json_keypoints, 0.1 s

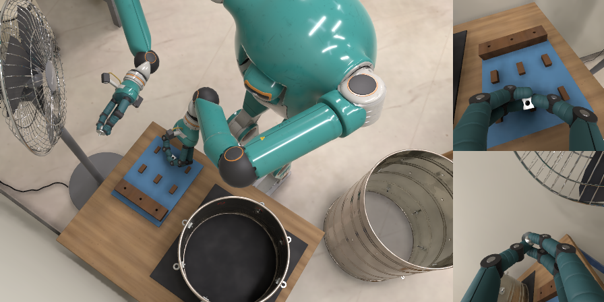R 535 -184 201, 91 41 6, 29 -54 -79, 0, tips 0 -4 145, 12 8 148, -12 3 145. L 437 -60 25, 67 5 -74, -9 -98 -15, 4, tips 0 12 129, 12 -3 129, -12 -14 132. Base. Camera 644 344 1253, -27 -24 -93, -74 68 4
{"right": {"points": [425.4, -233.5, 193.8, 531.7, -179.0, 208.6, 537.6, -189.8, 192.9], "thumb": [0.0, -4.2, 144.9], "index": [11.5, 7.8, 147.8], "middle": [-11.5, 2.7, 145.3]}, "left": {"points": [356.1, -66.1, 113.7, 436.1, -71.4, 23.6, 438.2, -48.1, 27.2], "thumb": [0.0, 12.5, 129.0], "index": [11.5, -2.9, 128.5], "middle": [-11.5, -13.7, 131.7]}, "base": [0.0, 0.0, 0.000]}

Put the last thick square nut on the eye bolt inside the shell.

{"right": {"thumb": [0.0, 0.8, 142.5], "index": [11.5, -0.9, 143.8], "middle": [-11.5, 1.4, 144.7]}, "left": {"points": [355.9, -65.5, 118.1, 436.0, -68.9, 28.2, 437.8, -49.3, 31.3], "thumb": [0.0, 9.1, 127.1], "index": [11.5, -3.4, 128.6], "middle": [-11.5, -6.4, 128.3]}, "base": [-0.1, 0.0, 0.000]}
